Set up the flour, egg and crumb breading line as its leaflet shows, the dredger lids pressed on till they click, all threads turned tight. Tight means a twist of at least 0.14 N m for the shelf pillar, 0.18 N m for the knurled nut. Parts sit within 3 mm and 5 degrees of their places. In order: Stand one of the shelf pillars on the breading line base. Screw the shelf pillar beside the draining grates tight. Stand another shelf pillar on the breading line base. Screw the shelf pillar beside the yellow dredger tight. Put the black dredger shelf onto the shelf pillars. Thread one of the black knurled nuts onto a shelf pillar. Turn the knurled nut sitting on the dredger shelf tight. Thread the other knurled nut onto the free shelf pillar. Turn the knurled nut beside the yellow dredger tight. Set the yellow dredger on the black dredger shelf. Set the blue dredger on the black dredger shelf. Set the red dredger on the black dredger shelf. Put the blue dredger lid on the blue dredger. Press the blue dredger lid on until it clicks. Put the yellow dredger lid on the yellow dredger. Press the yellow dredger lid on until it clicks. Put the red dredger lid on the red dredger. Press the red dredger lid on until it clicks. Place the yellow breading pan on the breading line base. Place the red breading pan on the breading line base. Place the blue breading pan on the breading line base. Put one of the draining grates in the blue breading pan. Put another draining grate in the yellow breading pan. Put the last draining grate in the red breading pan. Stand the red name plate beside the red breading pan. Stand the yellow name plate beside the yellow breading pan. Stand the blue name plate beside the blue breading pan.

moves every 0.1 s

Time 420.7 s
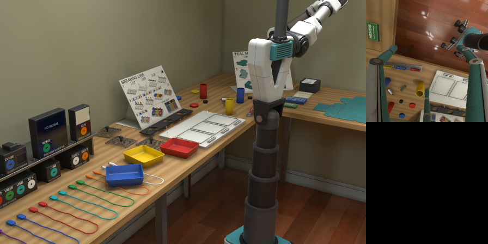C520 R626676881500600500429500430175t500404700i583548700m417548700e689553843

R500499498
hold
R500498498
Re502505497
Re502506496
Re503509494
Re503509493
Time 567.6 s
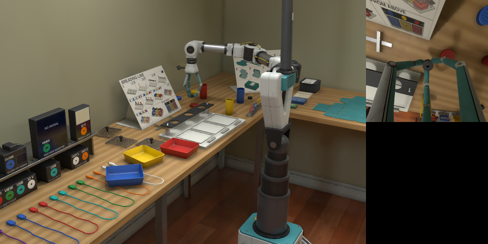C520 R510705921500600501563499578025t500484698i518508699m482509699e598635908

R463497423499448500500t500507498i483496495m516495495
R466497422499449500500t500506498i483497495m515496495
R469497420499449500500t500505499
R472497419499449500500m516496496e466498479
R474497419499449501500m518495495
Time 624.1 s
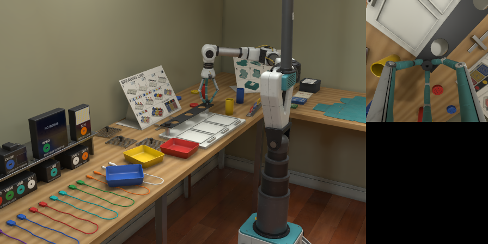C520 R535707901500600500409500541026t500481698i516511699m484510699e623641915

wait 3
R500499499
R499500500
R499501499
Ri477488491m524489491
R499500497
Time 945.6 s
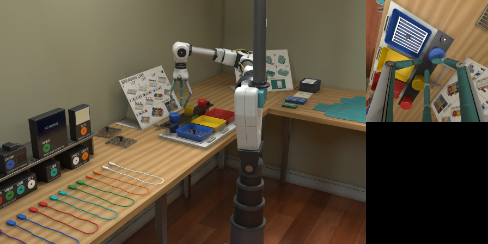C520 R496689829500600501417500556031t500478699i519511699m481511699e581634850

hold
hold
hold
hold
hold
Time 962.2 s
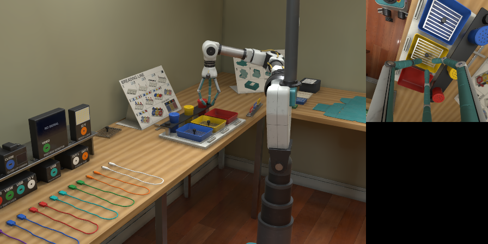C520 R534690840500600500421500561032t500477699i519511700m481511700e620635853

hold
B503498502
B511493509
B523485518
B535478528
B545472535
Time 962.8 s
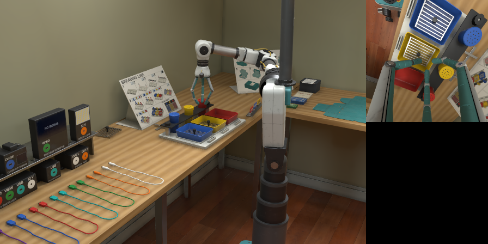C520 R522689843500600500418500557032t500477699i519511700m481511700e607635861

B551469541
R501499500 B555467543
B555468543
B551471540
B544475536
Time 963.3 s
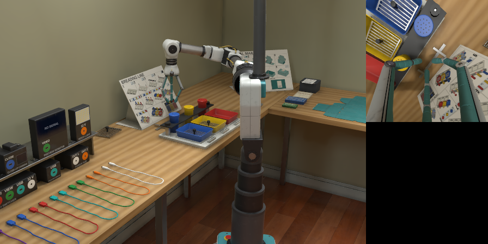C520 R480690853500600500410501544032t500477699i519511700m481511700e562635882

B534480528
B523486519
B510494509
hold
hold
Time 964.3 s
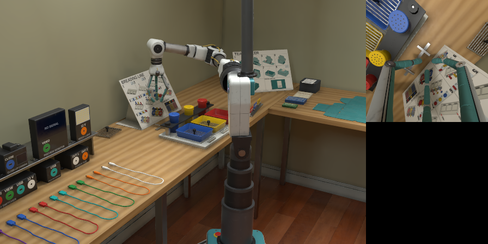C520 R463690853500600500408500539032t500477699i519511700m481511700e543635887

hold
hold
R491501489
R478505478
R459509465
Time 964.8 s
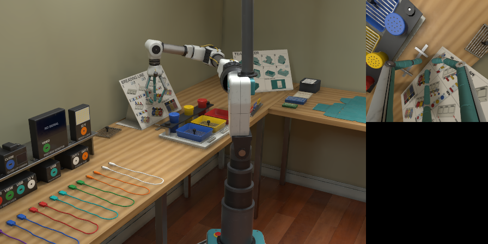C520 R459691849500600500408500539032t500477699i519511700m481511700e540635887

R445512459
R434512460
R427511466
R422510475e434499464
R419509483
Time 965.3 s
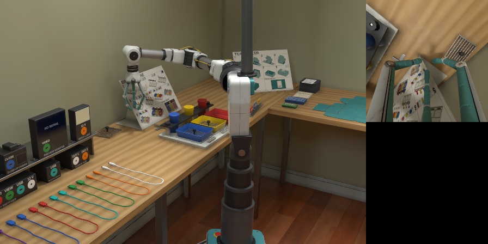C520 R434696836501600500408501539032t500477699i519511700m481511700e512636875

R418508488
R420509491
R428519493
R442530495501500502500
R464536497
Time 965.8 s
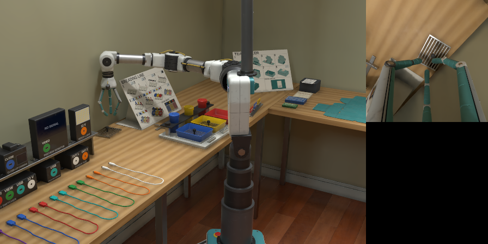C520 R400704831502600500408502539032t500477699i519511700m481511700e487636854

R483534499
R495522501
hold
hold
hold
hold
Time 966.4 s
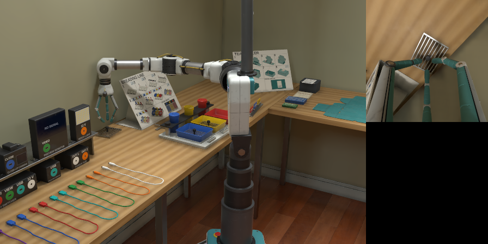C520 R397712832500600500408500539032t500477699i519511700m481511700e484640851

hold
hold
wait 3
R500509495
R499519491
R499526491
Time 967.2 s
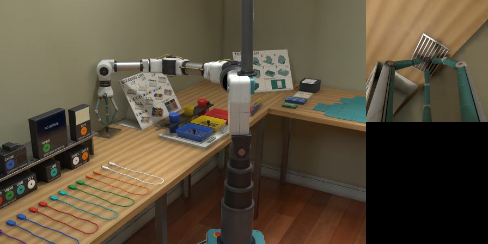C520 R396716830500600500408500539032t500477699i519511700m481511700e484641850

R499524494
R501516497
hold
hold
Rt500502500i497498500m503498500
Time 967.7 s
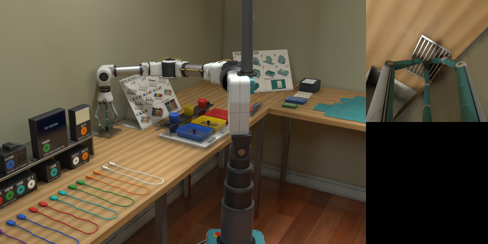C520 R396721830500600500408500539032t500477699i519511700m481511700e484644849

Rt500508500i495497500m505497500
Rt500510500m505497500
Rt500505500i495497500m505497500
Rt500502499i495497498m505497498
Rt500510496i485491494m515491494
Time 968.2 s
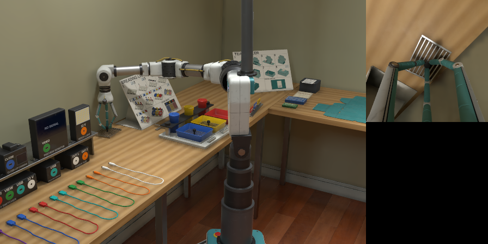C520 R396721830500600500408500539015t500486699i512507699m488507699e484644849

Rt500514495i482490492m518489492
Rt500517494i479488491m522488491
Rt500518494i477488490m523487490
Ri477487490
hold
Rt500516494i478488490m522487490
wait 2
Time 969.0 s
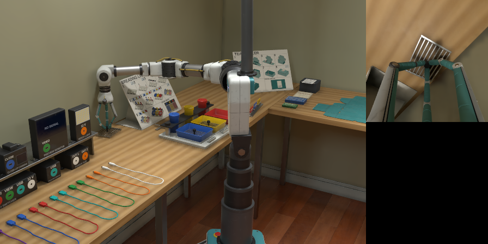C520 R396722830500600500408500539012t500488698i511506698m489507699e484644849

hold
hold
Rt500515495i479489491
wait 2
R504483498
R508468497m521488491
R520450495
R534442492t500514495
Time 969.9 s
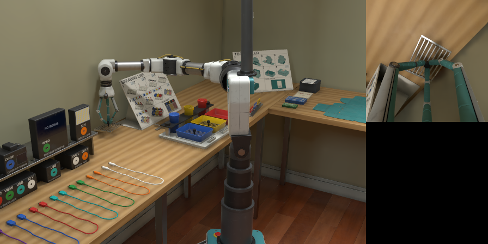C520 R399711829500600500408500539012t500488698i511506698m489507699e485641852

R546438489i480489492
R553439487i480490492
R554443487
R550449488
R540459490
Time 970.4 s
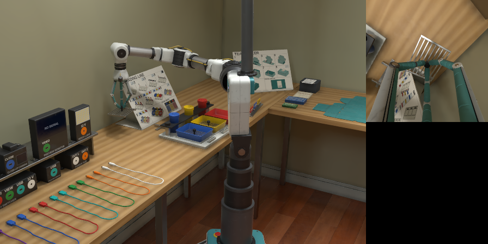C520 R420688824499600501408499539012t500488698i510506699m489507699e497633864

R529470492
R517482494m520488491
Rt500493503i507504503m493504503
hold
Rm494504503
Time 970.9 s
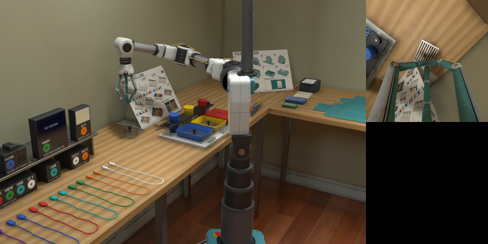C520 R425682823500600500408500539007t500490698i508505698m491505698e500630867

Rt500498501
hold
hold
R502510501500496500500t500496500i504502500m496502500
R503523503500491500500t500490500i509505500m492505500
R504541506500484500500
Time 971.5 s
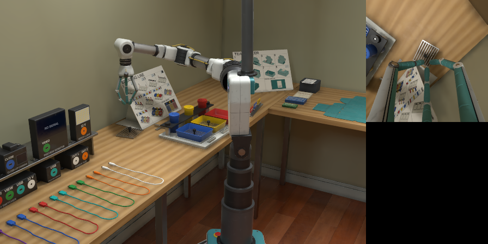C520 R426685824500600500407500536021t500483699i515509699m485508700e501632867

R504551507500479500500
R504555508500478500500
R505552508500479500500
R504542506500483501500
R504531504500487501500
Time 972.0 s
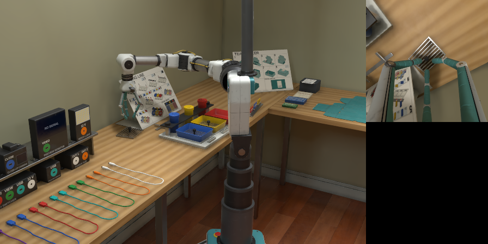C520 R427707827500600500400500507032t500478699i520511699m481511700e504640870

R502517502
hold
hold
hold
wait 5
R501510499
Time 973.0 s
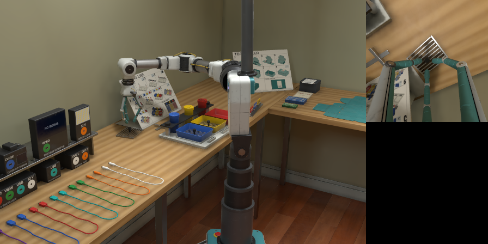C520 R427711828500600500400500501032t500478699i520511699m481511700e505642871

R500520499
R501528499
R500525499
R501516499
R501507499
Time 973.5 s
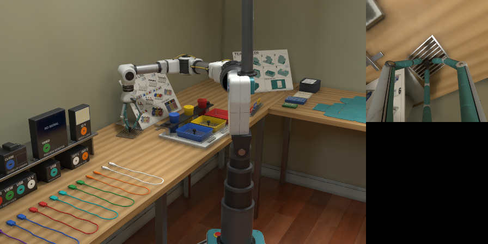C520 R427721828500600500400500501032t500478699i520511699m481511700e505645871

hold
Rt500503500i498499500m503498500
Rt500505500i493496500m505497500
Rt500505500i492495500
Rt500505500i496498500m505497500
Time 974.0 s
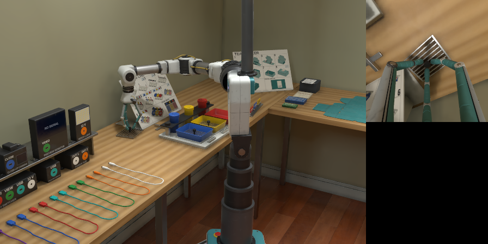C520 R427721828500600500400500501021t500482699i514508699m485509700e505645871

Rt500505500i497498500
Rt500504499i495497498m505497498
Rt500511496i485491494m515491494
Rt500509497i487492495m513492495
Rt500509497i487492495m513493495
Rt500510496i485492494m514492494
hold
Rm515492494
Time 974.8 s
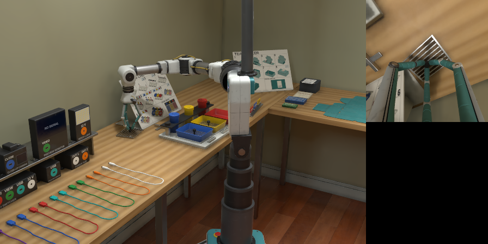C520 R427721828500600500400500501012t500487698i511506699m489506699e505645871

Rt500512496i483490493m517491493
Rt500513495i480489492m519489492
Rt500514495i479489491m520489491
R501492499i479488491
R501481499t500515495m521488491
R501466498
R501454498i478488490m522488490
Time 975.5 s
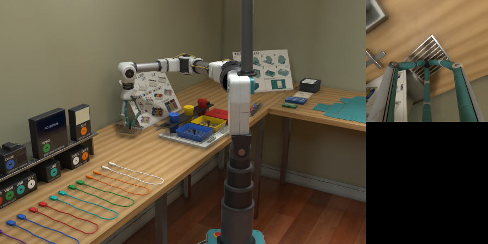C520 R427715828500600500400500501012t500488698i510506699m489506699e506644871

R501446498e498479500
R501443499t500516494i477487490m523487490
R501442499
R501442499
R502443499
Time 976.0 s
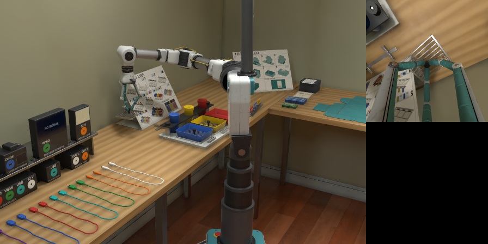C520 R427694828499600500400499501012t500488698i510506699m489506699e504635870

R502445499
R502451499
R501461498
R501474498
hold
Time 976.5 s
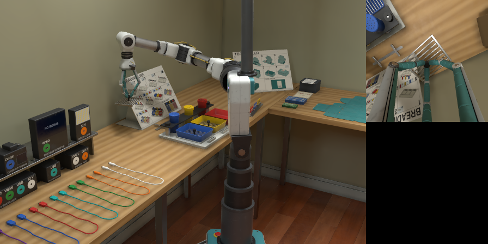C520 R427675828500600500400500501012t500488698i510506699m489506699e502628868

R501493499
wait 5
R501499499
hold
hold
R502499499 B498499498
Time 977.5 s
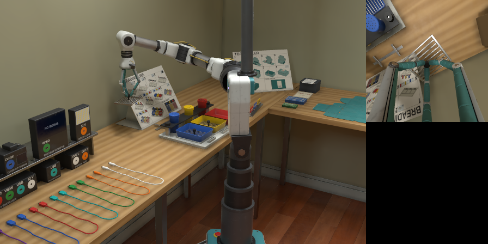C520 R427675828500600500400500501012t500488698i510506699m489506699e502628868

Rt500515495m522488490 B491497493
B481494485
R504497500500500500500 B471491477
B461488469
B453486463
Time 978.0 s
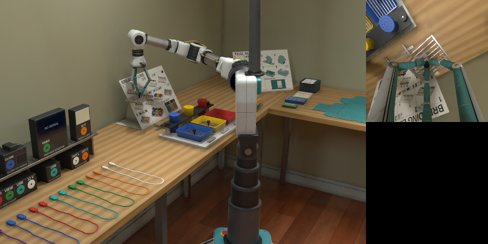C520 R444675839500600500400500507012t500488698i510506699m489506699e522628875

B445484457
B439483452
B435483449
B432482447
B431482445
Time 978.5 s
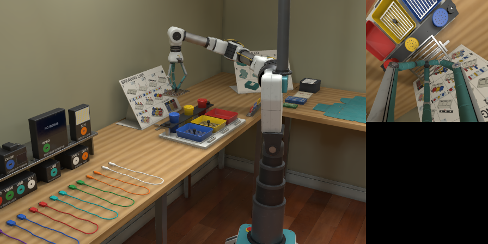C520 R489675864500600500403500522012t500488698i510506699m489506699e577628888

B431482445
B434482447
B437482450
B443484454
B449486459
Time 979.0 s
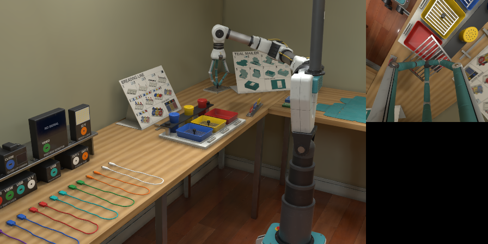C520 R553675884500600500409500542012t500488698i510506699m489506699e638628890

B457488466
B466490473
B476492480
B486495488
hold
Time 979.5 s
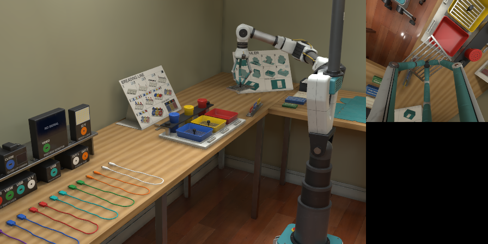C520 R583675889500600500413500550012t500488698i510506699m489506699e667628887

hold
R499499498
hold
hold
hold
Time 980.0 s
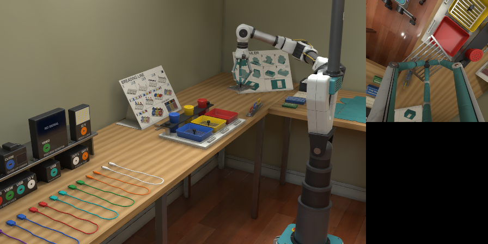C520 R582675888500600500413500550012t500488698i510506699m489506699e667628887

hold
Rt500514495
hold
hold
R495504495500508500500
R488511490500517500500
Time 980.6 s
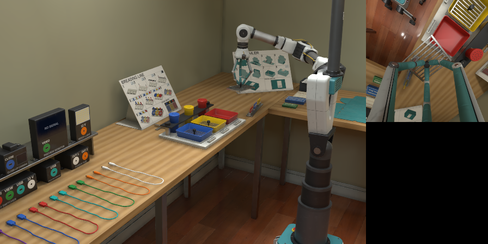C520 R582675889500600500413500550012t500487698i510506699m489506699e667628887

R478521484500529500500
R471527480500537500500
R467532477500544500500
R465535475500547500500
R464536475501549500500
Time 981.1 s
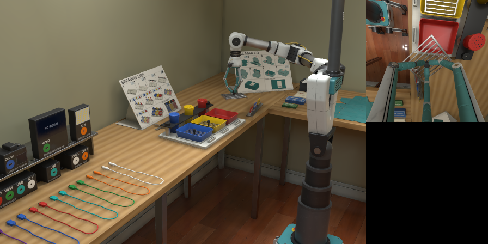C520 R571687881501600500451501587012t500487698i510506699m489506699e657632885

R464536475501549501500
R467533477501546501500
R471529479500540501500
R478522484500531501500
R484515488500523501500i477487489
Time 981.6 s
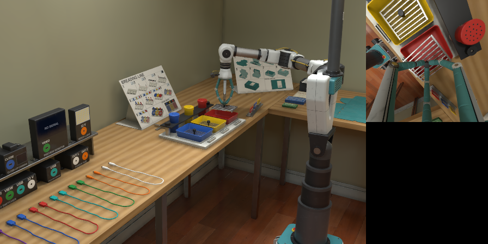C520 R557701872500600500512500599012t500487698i510506699m489506699e645638881

R491508493
R497503496500506500500
hold
hold
hold
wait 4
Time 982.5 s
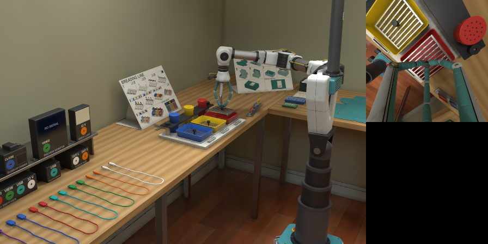C520 R555704871500600500523500597012t500487698i510506699m489506699e643640880

R500500499
R499502499500501500500i476487488m523487489
R499506499
R499509499
R500513499
R500517498t499515495i476487488m524487489
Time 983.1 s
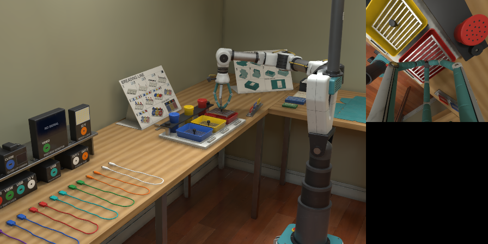C520 R554707871500600500524500597012t500487698i510505698m489506699e643641880

R501519498
R501519498i475486488
R501516499
R501513499
R501508499t499515495i476487489
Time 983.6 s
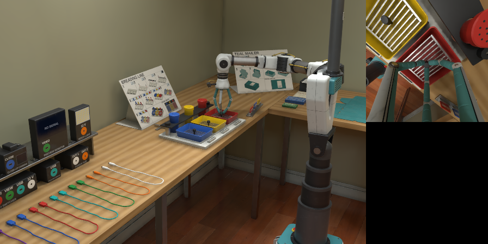C520 R555714871500600500524500597012t500487698i510505698m489506699e643645880

hold
hold
Rt499515495i477487489m523488489
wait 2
R500499498t500507498i488494496m512494496
Rt500501500i499500500m500500501
Rt500499500i501501500m499500500
Rt500498500i501501500m499501500
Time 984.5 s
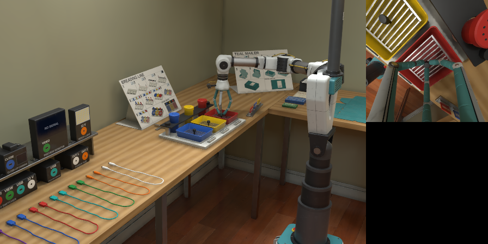C520 R554716871500600500524500597016t500485699i512507699m487507699e643645880

Ri501501499m499501499
Rt500498500i502501500m498501500
Rt500497500i503501500m497501500
Ri504502500m497502500
Rt500498500i503502500m497502500
Rt500498500m498502500
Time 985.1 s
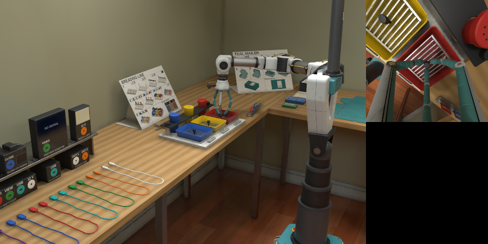C520 R554716871500600500524500597024t500481699i516509699m483509699e643645880

Rt500498501i501501501
Ri501501501
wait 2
R501485499
R502472500501503500500
R509465505501515500500
R519470511500530500500
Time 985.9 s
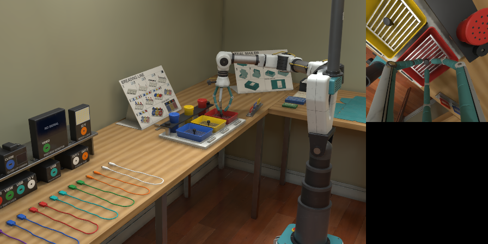C520 R555710872500600500528500596028t500479700i517510700m482510699e644642880

R527482518500542500500e527492511
R532492522500549500500t500503500i497499500m502499500
R533499522500552500500t500504499i495497499m504498499
R533501522500554500500t500512496i485491495m514492495
R533502522500554500500t500502500i498499500m501500500
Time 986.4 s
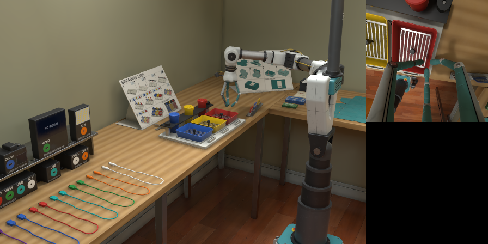C520 R567706881500600500582500557015t500485698i511506698m488507698e656641885

R533502522500554500500t500507498i492495497m507496498
R533502522500554500500t500495502i508504503m494504503
R534502522500554500500
R534502523500554500500
R534502522500554500500
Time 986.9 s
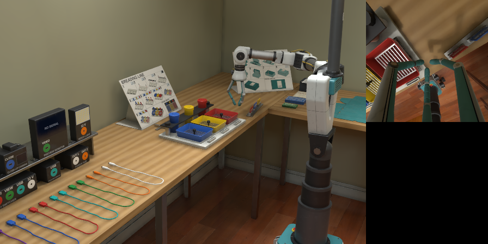C520 R580707889499600500600501490019t500484699i514507699m487508699e671642888

R533502522500554499500
R533502522500553499500e530498501
R533502522500553499500
R533501522500553500500
R531501520500550500500
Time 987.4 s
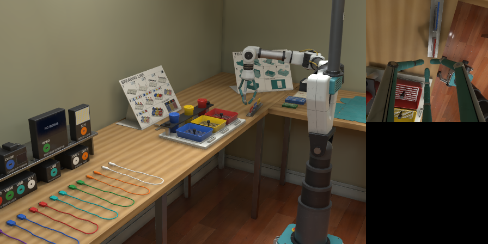C520 R594708900500600500564500423020t500484699i515508700m486508699e683641888

R527501518500544500500
R521501514500535500500
R515500510500525500500
R509499505501515500500
hold
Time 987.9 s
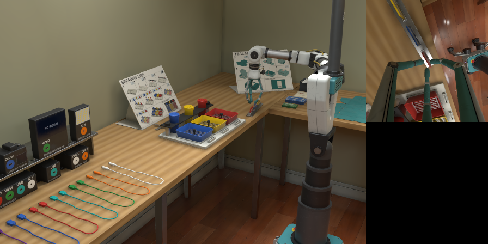C520 R603709907500600500514500401020t500484699i515508700m486508699e691641888

hold
hold
hold
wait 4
R500510502
R499521505
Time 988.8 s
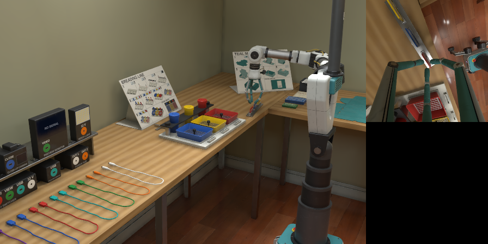C520 R604710907500600501511501401020t500484699i515508700m486509699e691642888

R499529505
R499528503
R500518500500500500500
hold
hold
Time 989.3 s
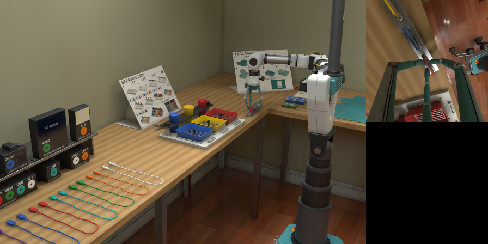C520 R603720909500600500511500401020t500484699i515508700m486509699e690645888

Rt500502500i497499500m502499500
Rt500504500i495498500m504498500
Rt500505500
Rt500504500i495497500m504498500
Rt500504500i495497500m504497500
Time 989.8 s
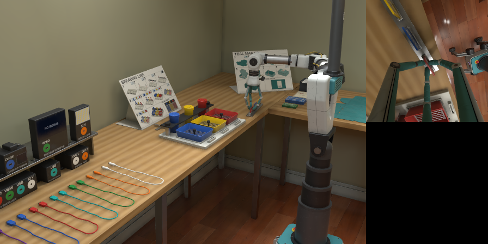C520 R603720909500600500511500401010t500489699i509506700m490506699e690645888

Rt500504500i495497500
Rt500505500i499499499m504497500
Rt500505500m500501500
Rt500506500m499501500
Rt500503499i495497498m504498499
